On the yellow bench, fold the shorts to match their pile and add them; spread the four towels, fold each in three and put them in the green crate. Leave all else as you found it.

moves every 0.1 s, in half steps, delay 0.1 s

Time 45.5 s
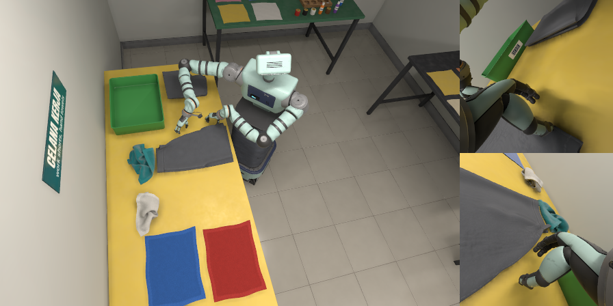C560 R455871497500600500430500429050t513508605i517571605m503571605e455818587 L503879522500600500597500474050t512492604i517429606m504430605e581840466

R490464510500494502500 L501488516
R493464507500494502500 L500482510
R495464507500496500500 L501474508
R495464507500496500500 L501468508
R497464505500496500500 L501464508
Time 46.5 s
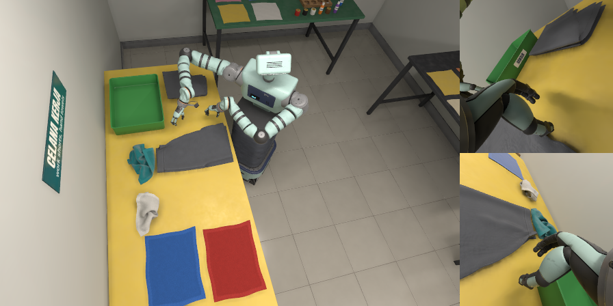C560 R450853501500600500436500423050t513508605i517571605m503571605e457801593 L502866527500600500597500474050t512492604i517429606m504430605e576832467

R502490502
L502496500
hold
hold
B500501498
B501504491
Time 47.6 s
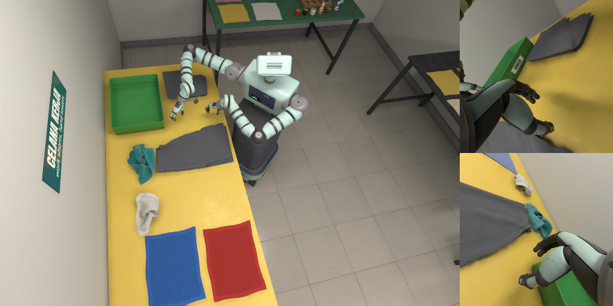C560 R448852510500600500430500428050t513508605i517571605m503571605e464800601 L503864531500600501594500465050t512492604i517429606m504430605e571831465

B509527437
B510529431
B511530427
B512531424
B512531423
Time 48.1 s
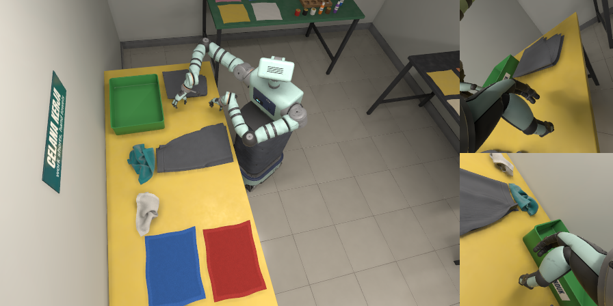C560 R450851534500600500415500448050t513508605i517571605m503571605e488800619 L508864541500600500582500443050t512492604i517429606m504430605e557831460

B511531424
B511531426
B511529429
B510527434
B508525440
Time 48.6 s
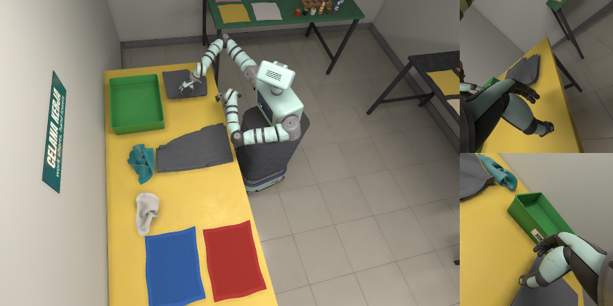C560 R459851562500600500403500475050t513508605i517571605m503571605e520800631 L517864551500600500562500422050t512492604i517429606m504430605e540831460

B507522447
B506518455
B505515464
B504511475
B502506486
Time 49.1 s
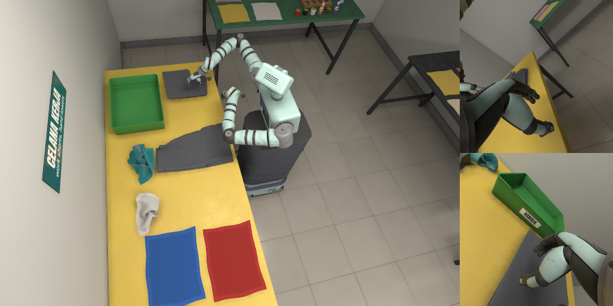C560 R470852578500600500400500494050t513508605i517571605m503571605e543800635 L524864556500600500546500411050t512492604i517429606m504430605e529831463

hold
hold
hold
hold
hold
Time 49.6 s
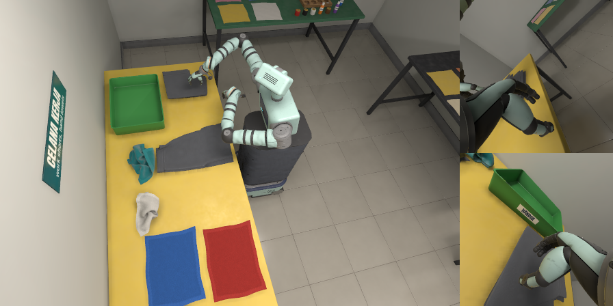C560 R471852580500600500400500497050t513508605i517571605m503571605e546800635 L525864557500600500544500410050t512492604i517429606m504430605e528831463

L499490482500494500500
L496484466500486500500
L493478448500480500500
L489474435500474500500
L486474429500472500500
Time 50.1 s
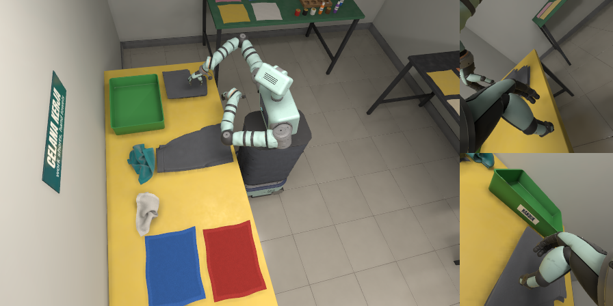C560 R471852580500600500400500497050t513508605i517571605m503571605e546800634 L524861550500600501552500415050t512492604i517429606m504430605e527829457

L486474427500472500500
L486476427498472500500
L484478428498470498500
L484480428500470498500
L482482428498472500500
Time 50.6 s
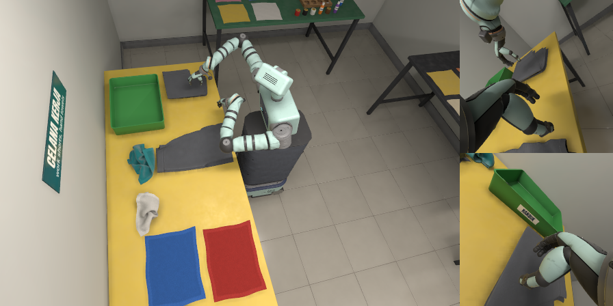C560 R471852580500600500400500497050t513508605i517571605m503571605e546800635 L519855531500600501573500432050t512492604i517429606m504430605e525823441

L481484426498472500500
L481488426500470500500e511486445
L479490426500470500500e515488445
L479492426498470498500e517486446
L479494426498472500500e520488448
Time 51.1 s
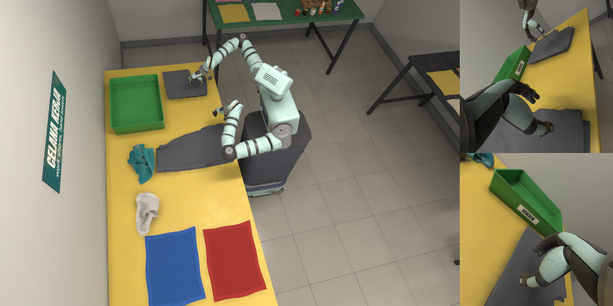C560 R471852580500600500400500497050t513508605i517571605m503571605e546800635 L514852510500600501589501455050t512492604i517429606m504430605e528818425

L480498428498474500500
L479500426498476500500
L477500427500478500500
L476502429500478500500
L476502429498478500500
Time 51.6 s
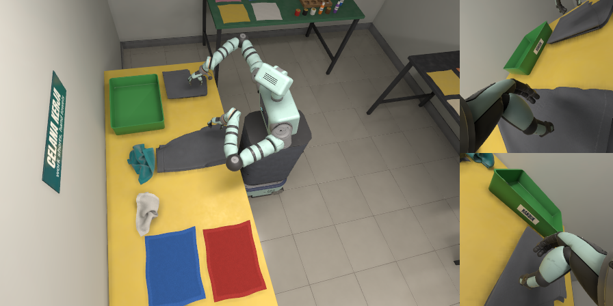C560 R471852580500600500400500497050t513508605i517571605m503571605e546800635 L507852490500600501598500478050t512492604i517429606m504430605e535815410

L476502429498478500500
L474504429500478500500
L472508430500478500500
L472508430500478500500
L472510432500478500500
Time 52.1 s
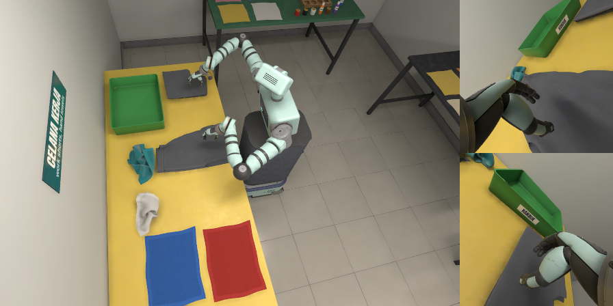C560 R471852580500600500400500497050t513508605i517571605m503571605e546800635 L500854470500600501600500499050t512492604i517429606m504430605e545814398

L472510432498478500500
L472512432498478500500
L473514436500480502500
L479510449500484502500
L485508462500488500500
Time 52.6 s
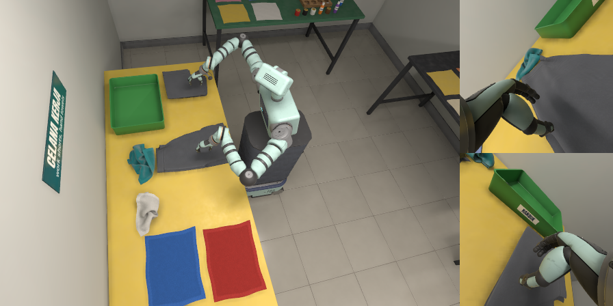C560 R471852580500600500400500497050t513508605i517571605m503571605e546800635 L492858451500600501598500520050t512492604i517429606m504430605e553815391

L493502481
L499498494
hold
hold
hold
R500496498500498502500
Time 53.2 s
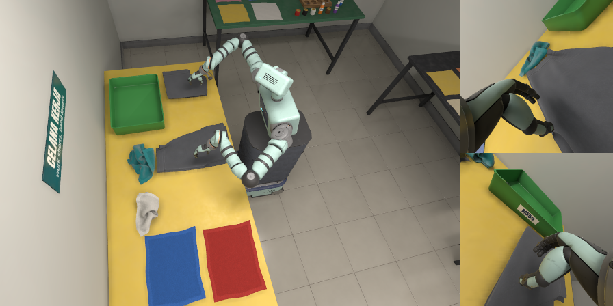C560 R471852579500600500400500497050t513508605i517571605m503571605e546800635 L489859446500600501597500525050t512492604i517429606m504430605e554816389

R493494495503494506500
R484492489504486511500e492512499
R475488482507478519500e485514494
R465484475513472526500e481522495
R460480466516464532500e476522492
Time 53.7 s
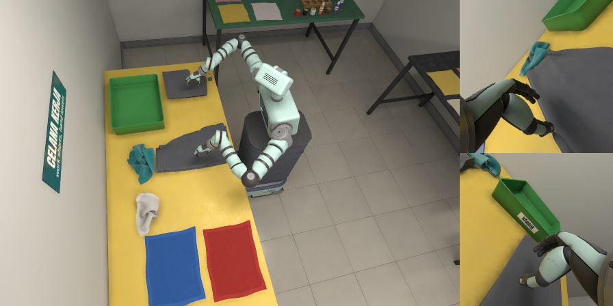C560 R466850577489599505402490483050t513508605i517571605m503571605e544802634 L489859446500600501597500525050t512492604i517429606m504430605e554816389

R454474455519456539500e474522488 Le496504503
R452466443526450546500e467524483
R453456429531444554500e464524482
R459452414537438561500e457526475
R469446398544434570500e455524471
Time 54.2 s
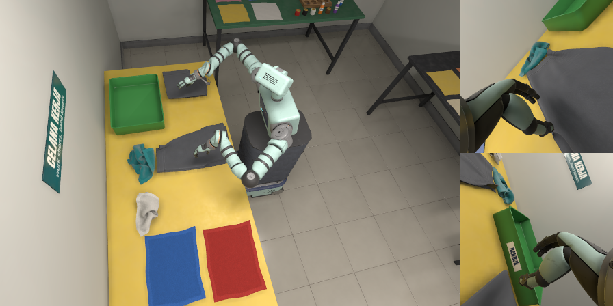C560 R451841561444582511433463436050t513508605i517571605m503571605e537807631 L489859446500600501597500525050t512492604i517429606m504430605e554816389

R482442379552430578500e452520468 L502498500
R499438364557426586500e449514462
R524442354562422593500e446510454
R551450345568420600500e445504448
R575464343569420608500e443496441
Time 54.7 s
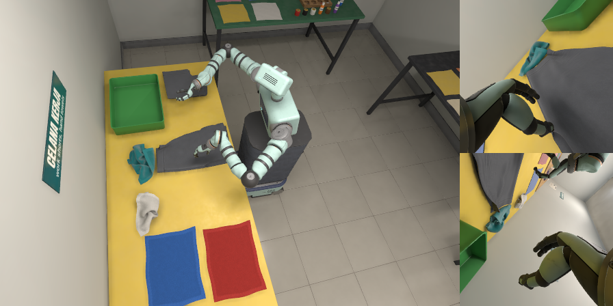C560 R449824524403515481518491402050t513508605i517571605m503571605e524811621 L489859446500600501597500525050t512492604i517429606m504430605e554816389

R596482348568418614500
R612506361569416618500
R620530382567416622500
R618556407567414622500e460472432
R604576434567414621500
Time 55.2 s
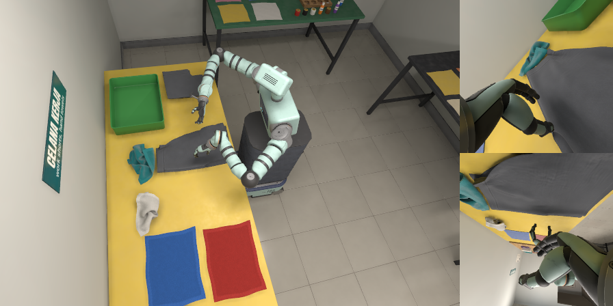C560 R480824484468467411532584457050t513508605i517571605m503571605e510806604 L489859446500600501597500525050t512492604i517429606m504430605e554816389

R585588461564416617500
R559590488563418611500e476460431
R528586509565420607500e483460434
R500576522563426599500e489456433
R479558532560432591500e494456440
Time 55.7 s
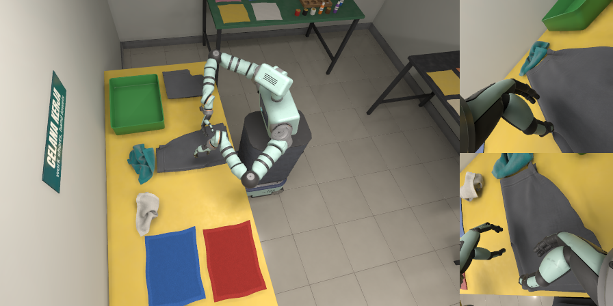C560 R499852479547539421441581504050t513508605i517570605m503571605e503795585 L489859446500600501597500525050t512492604i517429606m504430605e554816389

R466540536556440582500e499458445
R453522534553448574500e502462449
R448504531549456565500e504464453
R452494528544464555500e506470461
R457486521536472547500e505478469
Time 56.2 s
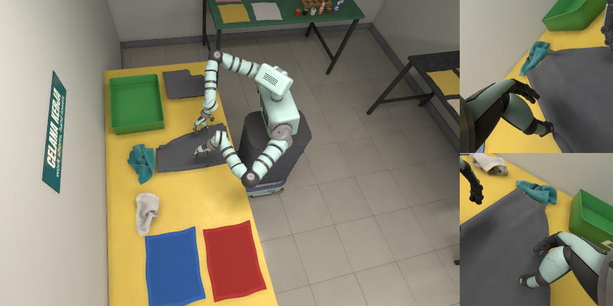C560 R486862490524595478403522488050t513508605i517570605m503571605e503783571 L490860446500600501597500525050t512492604i517429606m504430605e554816389

R466484516528478536500e504482475
R476488512520486525500e503488481
R487488508511492514500
R497494505
R500498502500500502500
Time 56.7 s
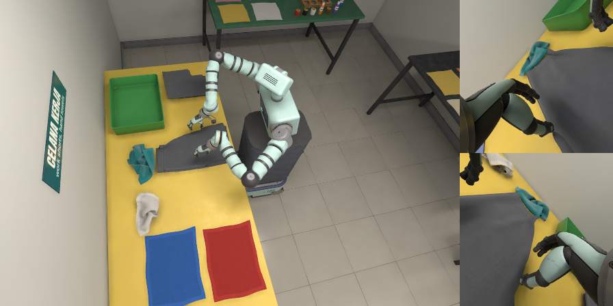C560 R477859494500600500403500474050t513508605i517570605m503571605e505778566 L490859446500600501597500525050t512492604i517429606m504430605e555816389

hold
hold
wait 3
R503498504
hold
hold
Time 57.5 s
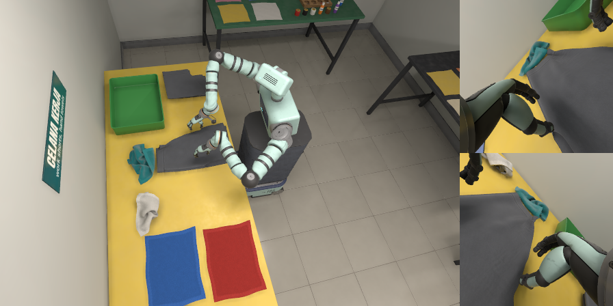C560 R477859494500600500403500475050t513508605i517570605m503571605e505778566 L489859446500600501597500525050t512492604i517429606m504430605e555816389

R502506502 L502506502
R502518502 L500518502
R504532499500502500500 L498532502498502500500
R504540497 L498540502
R502544498500502500500 L500542500
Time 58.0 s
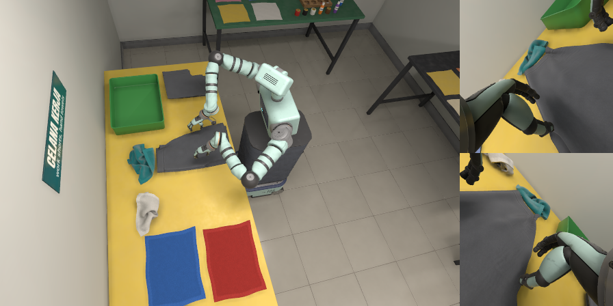C560 R478864494500600500403500475050t513508605i517570605m503571605e503781564 L489864446500600500597500525050t512492604i517429606m504430605e554819390

R504544497500502500500 L500542500500502502500
R506544497500502502500 L498544502
R504542497500504502500 L498542502500502500500
R502534500 L500532502
R504524501 L500522502
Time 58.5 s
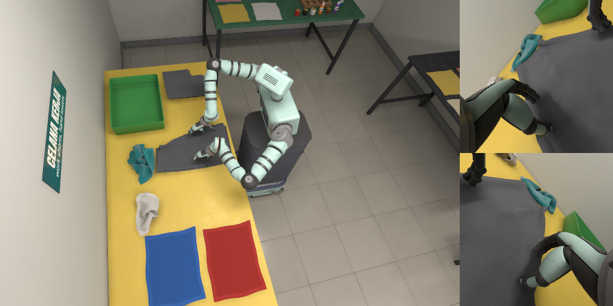C560 R478877493500600500403500478050t513508605i517570605m503571605e501790559 L488877446500600500597500523050t512492604i517429606m504430605e555827391

L500510502498502500500
R502500502
L502496502500500500500
hold
hold
hold
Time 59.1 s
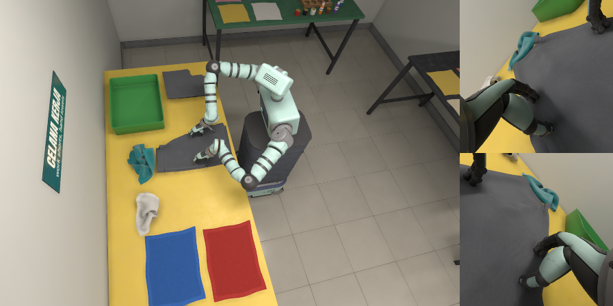C560 R478880493500600500402500478050t513508605i517570605m503571605e501792558 L488880446500600500598500522050t513492604i517429606m504430605e556829391

hold
L501496504
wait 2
L502498502
hold
R502498502 L502498502
R502500502 L502502502
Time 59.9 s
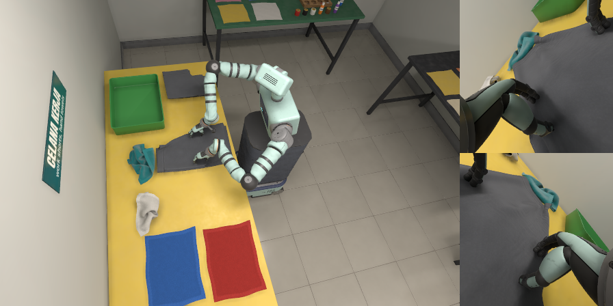C560 R478880493500600500402500478050t513508605i517571605m503571605e501792558 L488880446500600500597500522050t513492604i517429606m504430605e556829392

R502502502 L502506502
L502506502
L502506502i501500499
R500502502 Lt500499500
hold
R500502500i501500501 L500504502
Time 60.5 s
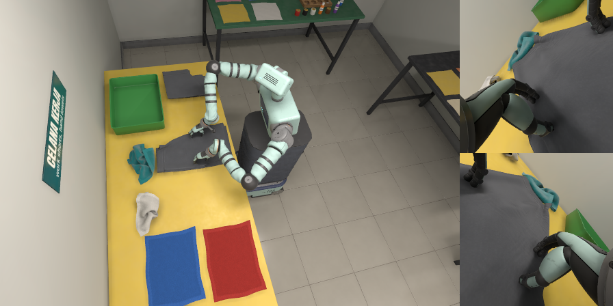C560 R478881493500600500402500478050t513508605i517571605m503571605e501793558 L488881446500600499597500522050t512492604i518429605m504430605e556829392

Li500501500
R500504502t500499500 Lm500499500
Rm501500500 Lt501500501
Li500501501
hold
Lm500500501
Li500502500
Rt500502500i500498500m500497501 Lt501489499i500508499m500504500
Rt500505500i500496500m500495501 Lt502473494i500518497m500509498
R502502502m500495500 Lt504458486i499528493m500514496
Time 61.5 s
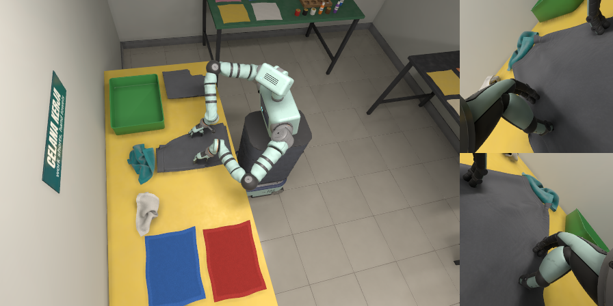C560 R478881493499600500402499478049t513508605i518570606m504570605e501793558 L488881446500600499598500522045t512489605i518432605m503431605e555829392

Ri500496500m500495500 Lt505458482i499529491m500518496
Rt500505500i500495500m500494500 Lt504471485i499523491m500517496
R502504502i500494500 Li500522491m501513497
Ri500494500m500495500 L502502500t503476486i499523490m501512497
Rt500505500i500493500m500495500 L502504502t502475485i497523490m500512497
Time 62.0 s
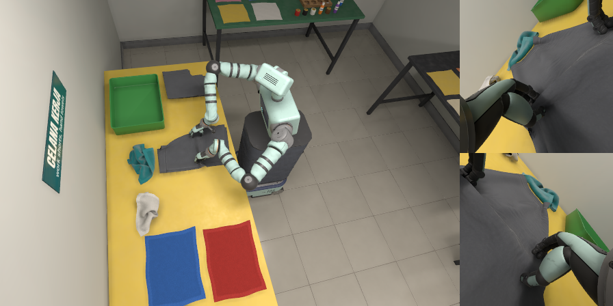C560 R478881493499600500402499478040t512512605i518564606m504564605e501793558 L488881446500600499598500522004t516465600i520448603m504447602e556830392

Ri500493500m500495500 Lt503473484i498524489m500512496
Rt500505500i500493500m500495500 Lt503472483i499525488m500513495
Rt500505500i500492500m500495500 L502506500t504471482i500526488m501513495
Rt500506500i500492499m500495500 Li500526487
R500504502t500506500i500491499m500495500 Lt504470481i500527487m502513495
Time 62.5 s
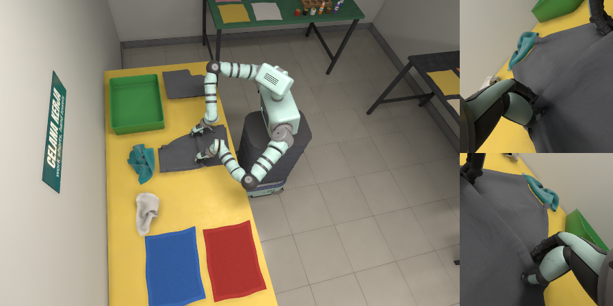C560 R478881493499600500402499478030t512515605i518557606m504557605e501793558 L488881446499600499598501522003t514465601i517449604m503449604e556830392

Rt500507500i500491499m500495500 Lm501514494
Rt500507500m500495500 L502506502t504469480i499527486
Rt500508499i500493499m500495500 L502506502m500514494
Rt500509499i500492499m500495500 Lt505468480i499527486
Rt500504499m500495500
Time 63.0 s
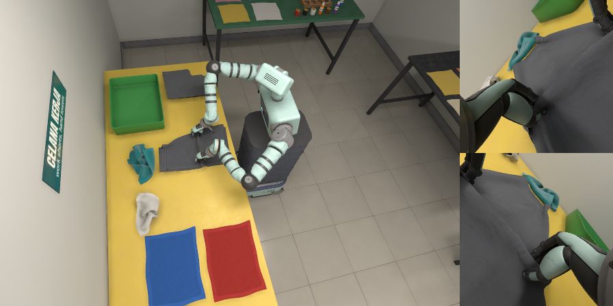C560 R478881493500600500402500478018t513520605i518549606m504550606e501793558 L488881446499600499598501522003t514466601i517450605m502451604e556830392

R502502502i499497499m500494499 Lt504467479i499528485m502514493
Ri499499499m500494499 L502506500
R500504502m500494499
Rm500495500 Lt505466478
Rm500495500 Lm504513494
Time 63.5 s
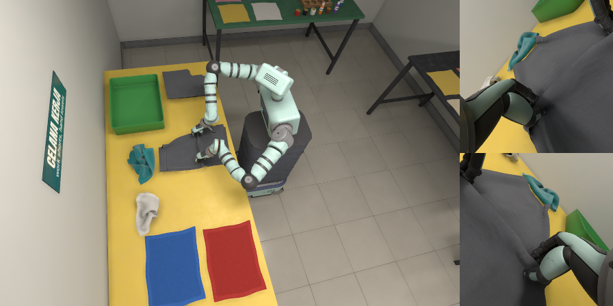C560 R478881492500600500402500478014t512520605i518547606m504545606e501793558 L488881446499600500598501522002t514466602i517450605m500452604e556829392

Rt500504499i500499499m500499499 L502504500
Rt502521494i499488495m500494496
Rt504536485i499479489m500489493 L502506502i499528484m499514493
Rt506544475i498473484m501485491
R500504502t506540477i499478486
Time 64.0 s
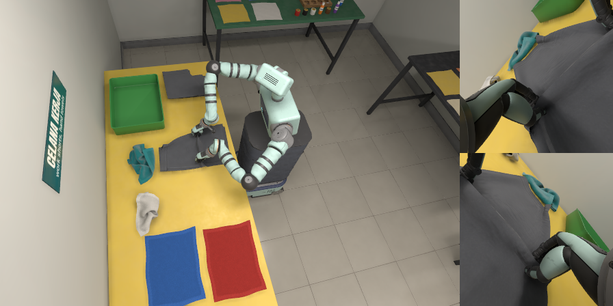C560 R478881492500600500402500478004t513526604i517541603m506543605e501793558 L488881446500600499598501522002t515466602i517451605m506452604e556829392

R500504502i499478486
Rt506540476i498477485m500485491
Ri498476485m501484491
Rt506540476 L500504502
Rt506541475i498475484
Rm501484491
Rt506542475i497475484m501483491
Ri497475484 L502506502
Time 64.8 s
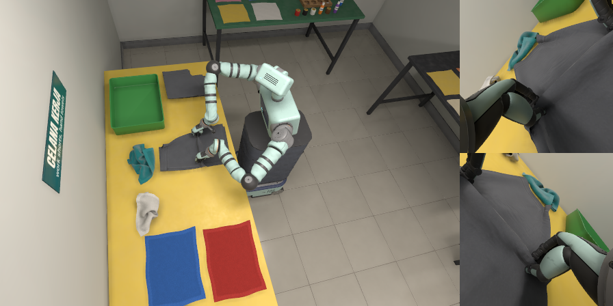C560 R478881492500600500403500478002t513526604i517540604m504541605e501793558 L488881446500600500598500522002t515466602i517451605m505452604e556829392

Rt506543474i497474484
Rm502483490 L502504502
Rt507544474i497474483
Rt507545473
hold
R503504504
Ri496474482
R501504504
